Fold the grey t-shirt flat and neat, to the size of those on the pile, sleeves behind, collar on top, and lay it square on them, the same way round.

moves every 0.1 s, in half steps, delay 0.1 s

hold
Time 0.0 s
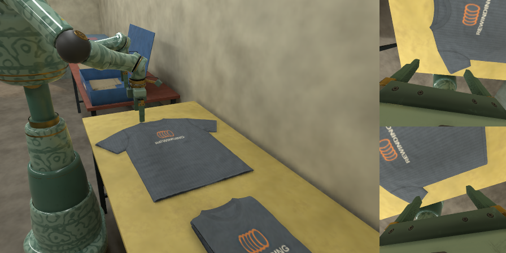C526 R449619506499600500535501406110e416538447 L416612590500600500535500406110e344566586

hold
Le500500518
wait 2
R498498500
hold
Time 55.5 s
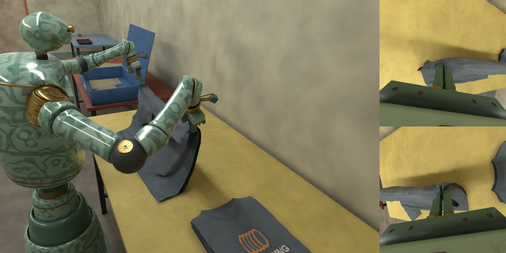C526 R507619475510589544552533422005e463598396 L439618608542589483534467412002e349597617

R518522508500500496500 L518522508502500498500
R518524510500502496500 L518526510504500496500
R520524511502502496500 L518528510
R520526509502500494500 L520526511504500496500
R520526509500500494500 L520526511
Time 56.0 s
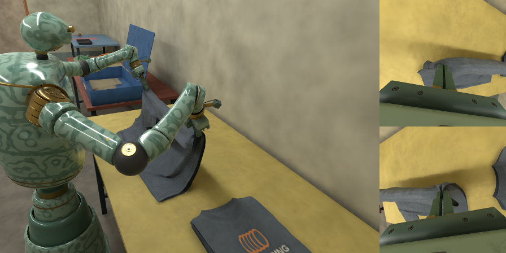C526 R512625478513588545553532422005e464602399 L444625610544588485533468411002e352601616

R520526511500502496500 L518526510504500496500
R518526510500502496500 L518526510
R518526508500500494500 L518526510504498496500
R520526509502500494500 L520526511504498496500
R520526509502502494500 L520528509504500496500
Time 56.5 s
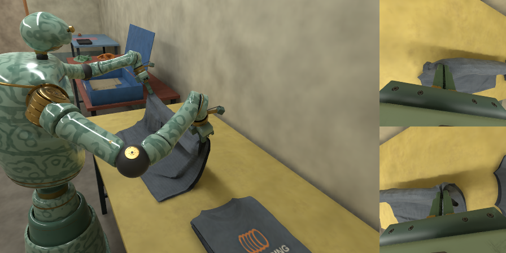C526 R518633481517587546554530422005e464606402 L450633613547587488532470410002e355605614

R520526511500502494500 L518528510504500496500
R520528509500500494500 L518526510504500496500
R518526508500500494500 L518526510504498496500
R518526508500502494500 L520526511504498496500
R518526508502502494500 L520526511504500496500
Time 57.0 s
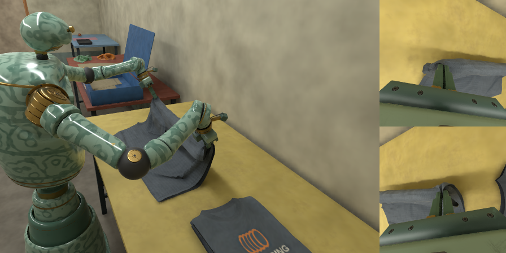C526 R523641483522586546555528421005e464611406 L456641616550586491532472410002e358610612

R518526510502502494500 L518526510504500496500
R518524508 L516524508504498496500
R514522506500500496500 L512522508504498496500
R510516504500500496500 L510516504
R508508502500500496500 L506508502502500498500
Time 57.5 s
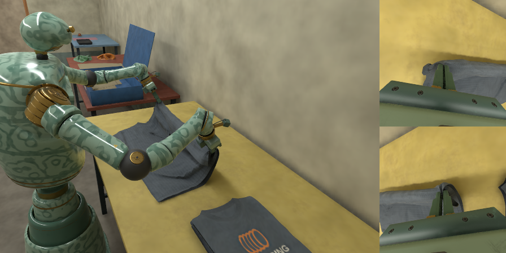C526 R528648486526585547556527421005e464614409 L461648619553585493531473409002e361613610

R504504500 L502502502
R500500500
hold
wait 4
L500500500502500500500
hold
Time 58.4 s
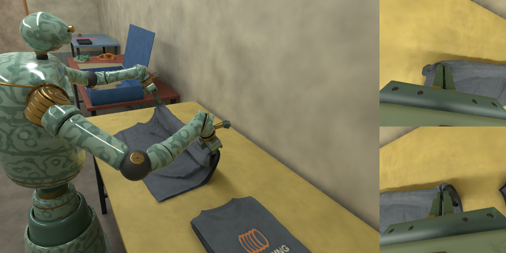C526 R529649486526584547556526421005e464614410 L461649619553584494531474409002e361613610

hold
L498498500
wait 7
R502502500 L502502500
R506508502 L504506502
R508512504500502498500 L508512504502500498500
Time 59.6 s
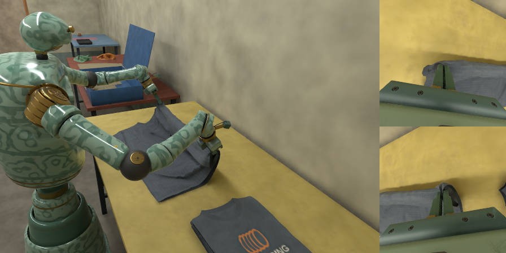C526 R530650487526584547556526421005e464615411 L462650619553585494531474409002e362614609

R512516504500502496500 L512516506
R514520506 L514520508502498498500
R516522508500500498500 L516522510502498498500
R518524508500500496500 L516524508504500498500
R516524508 L516524508504500498500
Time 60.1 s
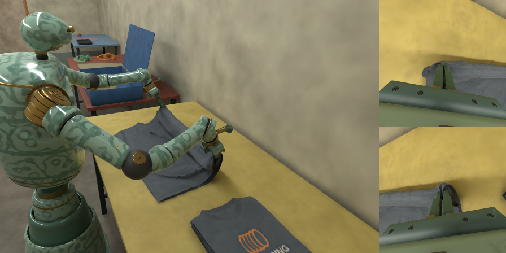C526 R534657489529583547556525421005e464617415 L466657622555584496531476408002e365616607

R516524506500502496500 L516524508
R516524506 L516524508502498498500
R516524508502500498500 L516524508502498496500
R516524508502500496500 L514524508
R516524506 L514524508502500498500
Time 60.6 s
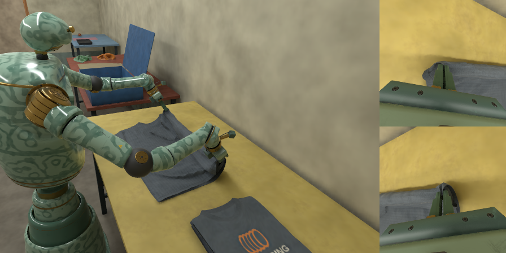C526 R538663491531582548556524421005e464619420 L470663624556583498531476408002e370619604

R514524506 L516524508
R514524506500500498500 L516526508502500498500
R514526506500500496500 L514526508502500496500
R514526506 L514526506
R514524508502500498500 L512524508502500498500
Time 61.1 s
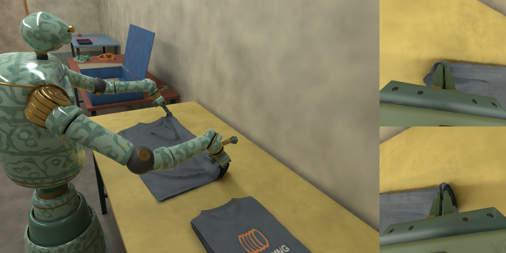C526 R543671493533582548557524421005e464621427 L475671626558581498531476408002e376620600

R514522506 L512522506
R510520504500500498500 L510520504502500498500
R508514502 L508514504
R504510502500502498500 L504510504
R502504500
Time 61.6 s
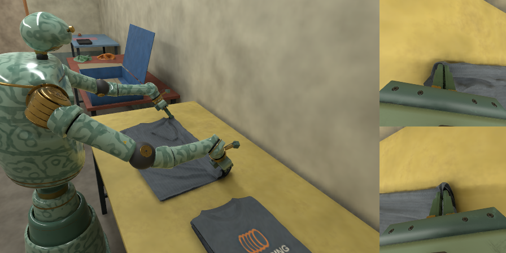C526 R545676495534581549557524421005e464621433 L477676627559581499530477408002e381620596

hold
L500498500
hold
hold
hold
R500508500 L500508500
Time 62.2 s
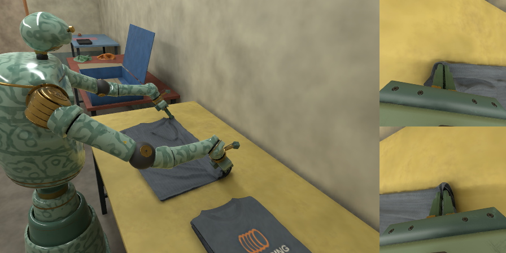C526 R546676495534581548557524421005e464621433 L478676627559581499530477408002e381620596

R502518500500500500509 L502516502500500500512
R504512498 L500512506
R506502492500500500514 L494502512502500500515
R506496486 L492498514
R506496484500500498514 L492496514500500498514
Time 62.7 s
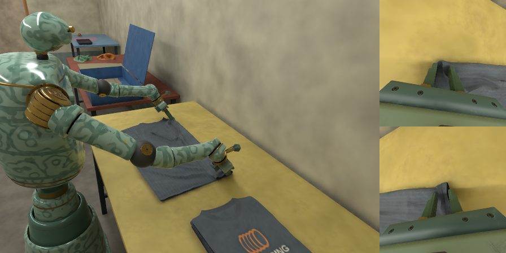C526 R547678493534581549557524421028e465620435 L477678630559581499530477407028e382620595

R508496482 L492494514
R506492482500500500508 L490492516500500500508
R506484484 L490486514502498502500
R502478486498502500505 L490478510502498502505
R498468486494502500500 L490468508502498504500
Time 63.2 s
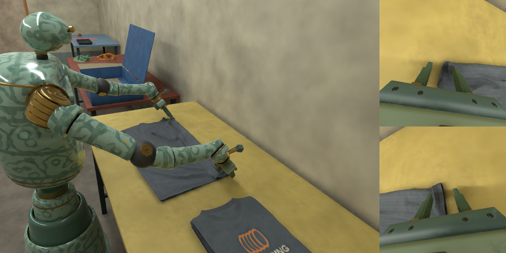C526 R549675489535581548556523421055e465619432 L475675633559581500531478408055e380619598

R494458488494502502500 L486456506502496506500
R488444488492504504500 L482444498502496510500
R478436485488504508500 L474438491502496514500
R464438483484506512500 L462438483499496520500
R451442479480506513500 L453442475499496524500
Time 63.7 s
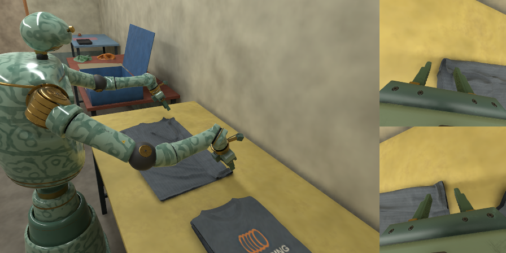C526 R544661485532587538552517417055e467615423 L468661632549587504537483409055e374615604

R439446474478506517500 L443446467499496528500
R429452470477504519500 L435452458499496530500
R421458468477504519500 L429458452497496532500
R417466466475504519500 L425466450497496532500
R421476466477502519500 L429474450497498530500
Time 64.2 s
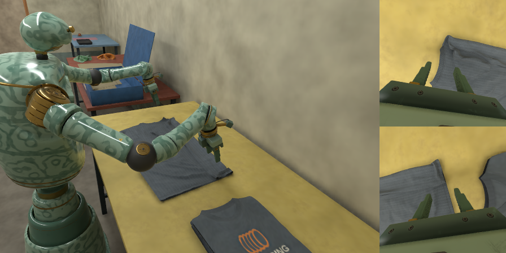C526 R524648477519597516546506412055e467609414 L450648621524597506544494411055e367608610

R427484470481500520500 L435484450495498526500
R439492474486500518500 L447492459495500522500
R452498481488500514500 L459498469496500518500
R472500491 L478500481498500510500
hold
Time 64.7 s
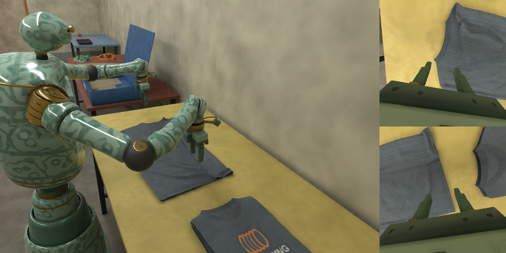C526 R510646471507600504546500411055e467605409 L438646612507600504546500411055e363604613

L498498498
hold
B500499500
B500491500
B500478500
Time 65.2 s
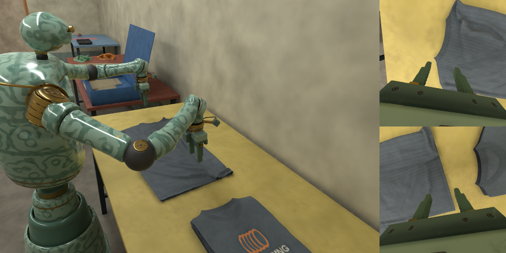C526 R510646470506600504546500411055e468605408 L438647611506600503546500411055e364604611

B500467500
B500462500
R500500496 B500465500
B500477500
hold
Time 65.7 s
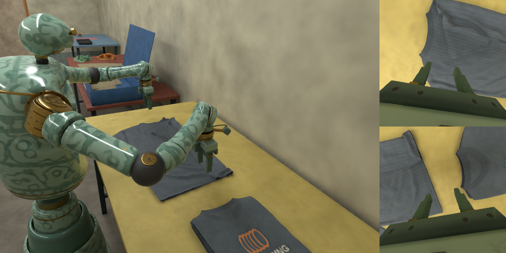C526 R519647453506600504546501411055e476605392 L447646594506600504546501411055e372604596

hold
hold
hold
hold
hold
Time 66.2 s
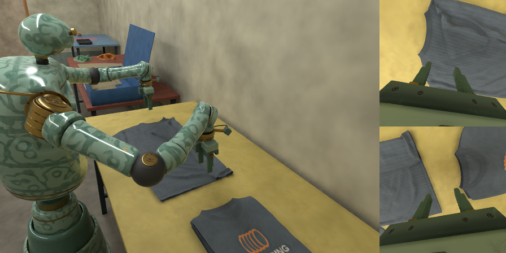C526 R519646454506600504546501411055e476605392 L447646595506600504546500411055e371604596

hold
hold
hold
R492500498500496500500 L506502500500500498497
R484500498500490500497 L514506504502500498500
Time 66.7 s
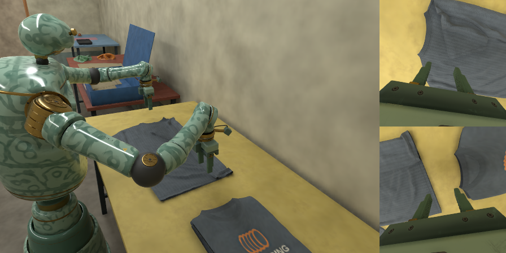C526 R518646454506600504547501412055e476605392 L447647595507600503546500411052e372604596

R478502497500482500500 L524512507502500496497
R470506497498478502500 L534516509502500494493
R464508497498474502500 L540520511504500492500
R460508495498470502495 L542522511506500492497
R458508495498468502500 L540522511504500492500
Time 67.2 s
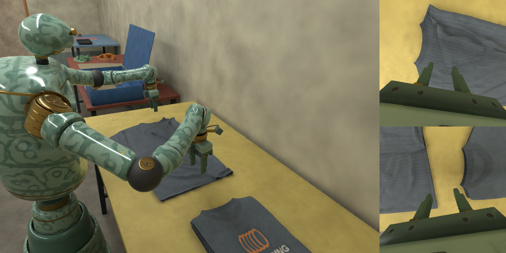C526 R509648453505600504565500424047e474606388 L456652598512599506546500411042e378608592

R458510495498468500500 L538524511504500492497
R460510495500468500500 L536526511504500492500
R460510497500468502496 L536526509504500492500
R462510497498468502500 L534526509504500492500
R462512495498468500500 L530526509504500494497
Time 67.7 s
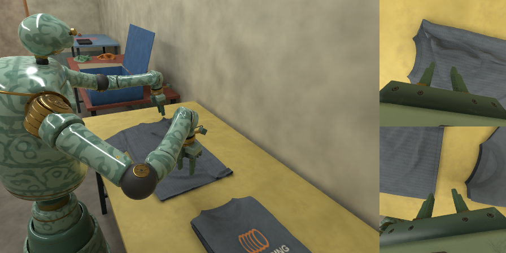C526 R499651452503600504585500448043e471608383 L467659601518598509546500411039e385612588

R462512495500468500500 L528526509504500494500
R462512495500470500495e486514488 L526526507502500494500
R464512495500470500500e486516490 L524528507502500494500
R464512495500468500500 L522528507
R464512495500468500500 L520528507502500496500
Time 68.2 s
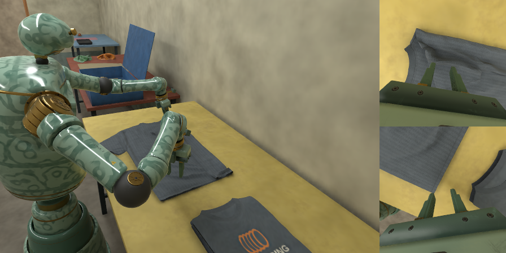C526 R488655451502600505597499476038e467611379 L474667603522597511545500411036e390614583

R464514495502468502496 L520528507504500494500
R466516497502468502500 L516530504
R468516497502470500500 L510532502
R474516497500472500500 L506530500
R478516499500476500500 L500526498
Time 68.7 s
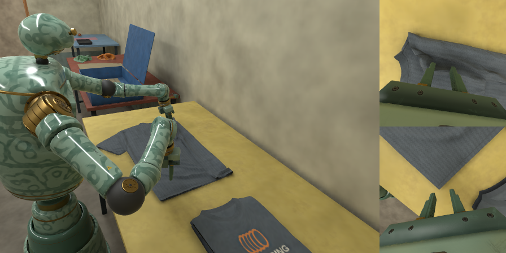C526 R480659450500600507600500506034e464614376 L478676604524596512545500411036e395616579

R484512500500482500500 L498520498
R490508500500488500497 L496514498
R494504500500494500497 L498506498
hold
hold
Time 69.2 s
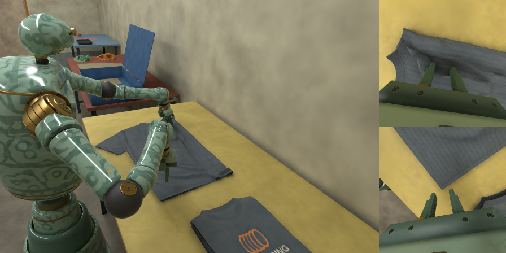C526 R477661450499600507599500516031e463615376 L477679603524596513545500411036e394617578

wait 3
L496500498
L492500496
L488502494498498502500
L486502490
L482500488498500504500
L480500485
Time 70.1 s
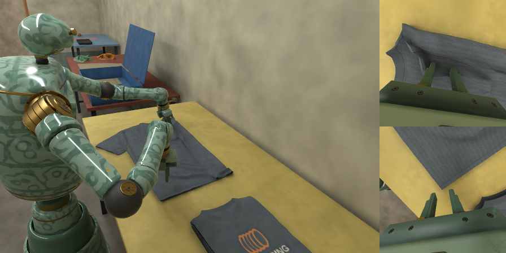C526 R477661450499600507599500516031e463615376 L474679601522597512546500411036e391619579

L480502483498500504500
L480502485498500506500
L482500486498500506500
L482500484496500504500
L480502483496500504500
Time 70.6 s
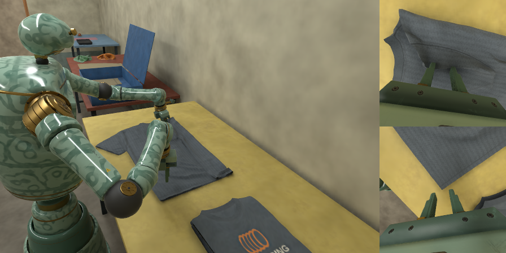C526 R477661450499600507599500516031e463615376 L470680597519598510546500411036e387620581

L482500484498500504500
L482500482498502504500
L482500482498500504500
L482500484498500504500
L482500484498500504500
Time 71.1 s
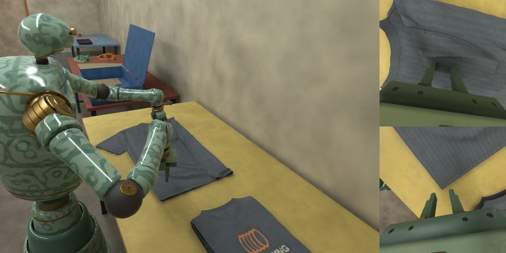C526 R477661450499600507599500516031e463615376 L465680593515599508546500411036e384621582

L482500484498500504500
L482500484498500504500
L482500484498500504500
L482500482498500504500
L482500484498500504500
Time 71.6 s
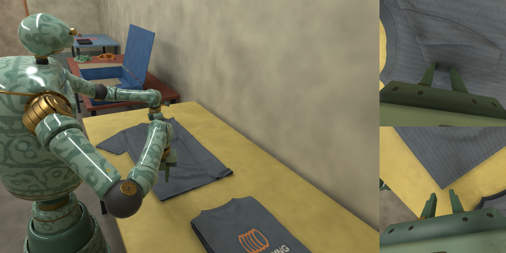C526 R477661450499600507599500516031e463615376 L460681588512599506546500411036e381622583

L486498488498500504500
L490498490
L492498494
hold
hold
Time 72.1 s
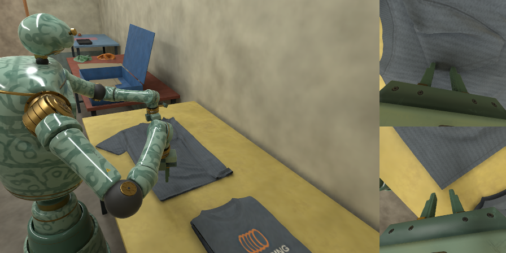C526 R477661450499600507599500516031e463615376 L457680585510599505546500411036e379622584

L500500500
hold
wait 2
L500502500496500506500
L500504500494500510500
L500504498496500510500
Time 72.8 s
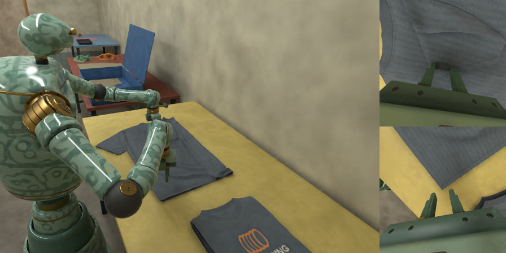C526 R477661450499600507599500516031e463615376 L457681586506600503546500411036e382622583

L498502498496500510500
L494500498496500508500
L494500494
L492502494500500502500
L492500494
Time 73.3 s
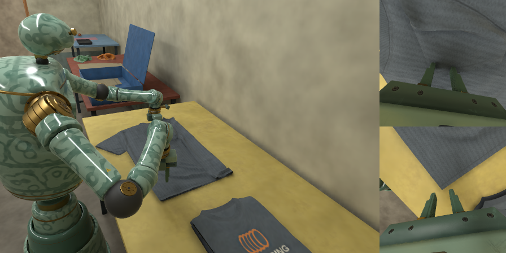C526 R477661450499600507599500516031e463615376 L456682585500600500546500411036e384622582

L492500494
L492500494
hold
L498500498
hold
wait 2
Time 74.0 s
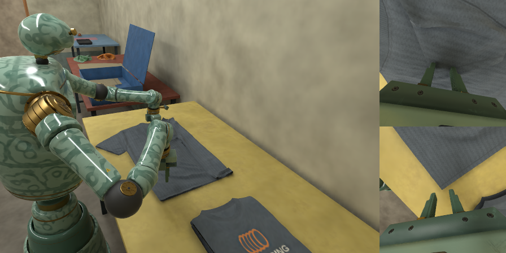C526 R477661450499600507599500516031e463615376 L455682583500600500546500411036e382622583

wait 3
R498492500e504482498 L498490500
R498476500e510448494 L498474500e498472500
R498460498e510426494 L500458500500500498500e498456496
R500454498e506424496 L500454500e500452492
R500458500e502434498 L498460500e500456488
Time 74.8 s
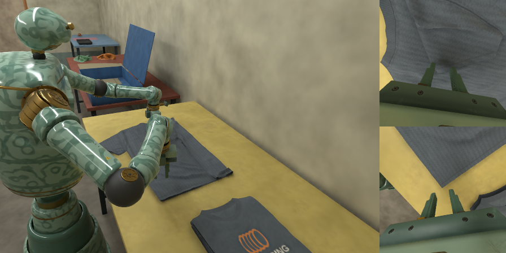C526 R477654450499600507599500516031e465601375 L455674583501600500546500411036e382614582

R500470500e500448500 L498472500e502468488
Re502470500 L500490498500500502500
hold
hold
hold
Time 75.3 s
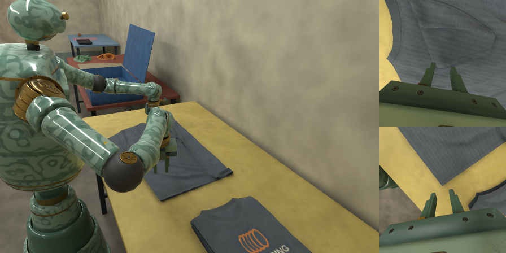C526 R477650450499600507599500515031e465594375 L455671583500600500546500411036e383610580

hold
R498500500500498500500 L492496498500504500500
R500502500 L486494494500510500500
R498504500500498500500 L480494489500518498500
R496506500 L474492483500524498500
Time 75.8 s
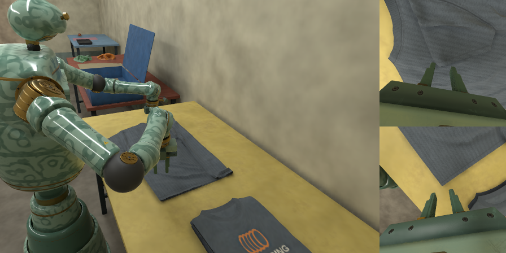C526 R477651450499600507599500517031e465595375 L452670582500600500539500408036e380610582

R496506500500496498500 L466490481500528500500
R498508500498496498500 L463490479498532500500
R498510500498496498500 L459492477498534500500
R498510500500494498500 L459492477500532500500
R498510500500494498500 L457494475500532500500
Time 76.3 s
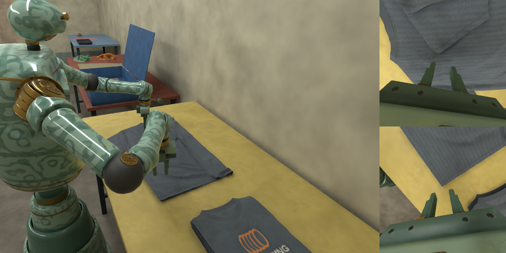C526 R477653450500600506598499521031e464596375 L442668576501600500510500400036e370610586

R498512498500496498500 L457496475500534502500
R498512500498496498500 L455500475500534502500
R498512500498494498500 L455500473500534500500
R498514500500494498500 L453500473500534500500
R498516500500494498500 L453500473500534500500
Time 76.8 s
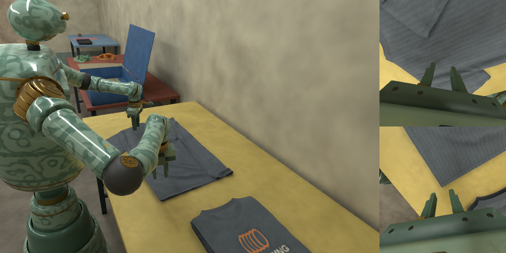C526 R476657450501600505597497526031e464598375 L430667569501600501477501403036e359610589

R500518500498492496500 L451502473500534500500
R500518500498492496500 L449504473500534500500
R498518500500494498500 L449504471502534500500
R496518500500494498500 L449504471502532500500
R498520500500492496500 L449504471502532500500
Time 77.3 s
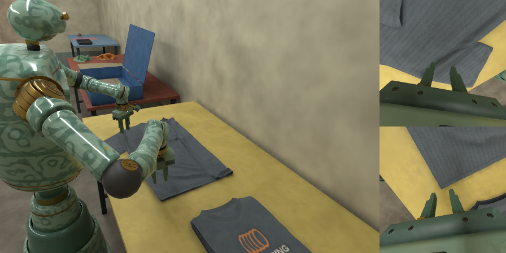C526 R476663450504600505594495533031e463601376 L414669560502600502444503417036e349609591

R498520500500492496500 L447506471502532500500
R498522500498494498500 L447506471500530500500
R498522500498494498500 L447506471500528500500
R498522500500492496500 L447510471502528498500
R498524500500492498500 L447514471502526498500
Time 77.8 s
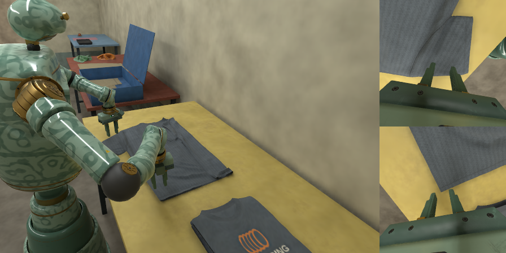C526 R476669450506600504592493539031e462604377 L401671553504600503425505434036e339607592

R498524500500494498500 L445516469500524498500
R498526500500494498500 L447520469500522498500
R498526502500494498500 L451520473502520498500
R498522500498494498500 L457518477502518498500
R498516500 L466516481500512500500
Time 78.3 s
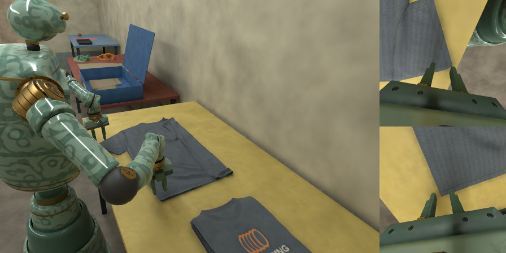C526 R475676451507600504589492545031e461607378 L387676545506600503413507451036e330606590

R498510500500498500500 L478510487500508500500
R500504500 L488504494
hold
L500500500
hold
hold
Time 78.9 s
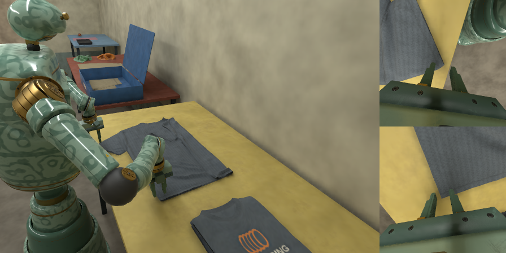C526 R475677451507600504589492545031e460608378 L384677544507600503411507454036e329606590

hold
hold
L500500500
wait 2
R500504500 L500504502
R500508500 L502508502
R500514500 L502512502
R500518500 L502516502
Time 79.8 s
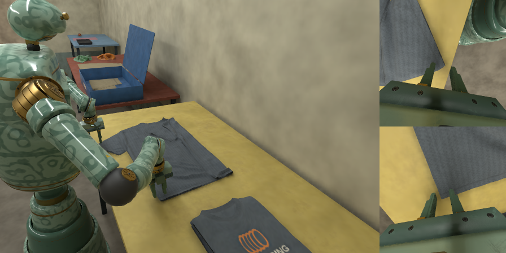C526 R475679451507600504589492545031e460608378 L385679544506600503411507454036e329607590

R500520500 L502516502
R500518500498498502500 L502516502
R500514500 L502514502
R500510500 L500510502
hold
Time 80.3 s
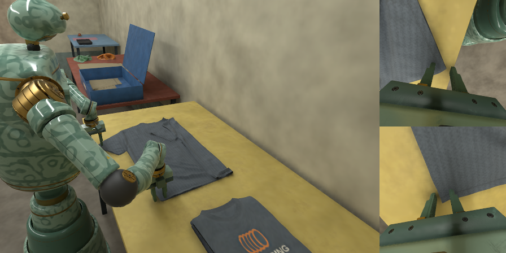C526 R475683451506600503588493546031e459610380 L385683545507600503411507454036e329608589

hold
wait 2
R500502500500500500497 L502504500500500500496
R502502502500500500495 L502504502500500500492
R504502502 L506504504
R506502502500502500497 L506504504500500498494
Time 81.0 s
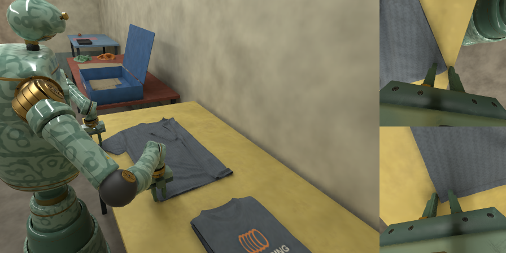C526 R475684451506600503588493546026e460610380 L385683545506600503411507454028e329608589

L508504504
R506502504500500498494 L506504502500500500497
L508504504
R504502502500500500497 L508504504500500500496
R504502502 L506504504
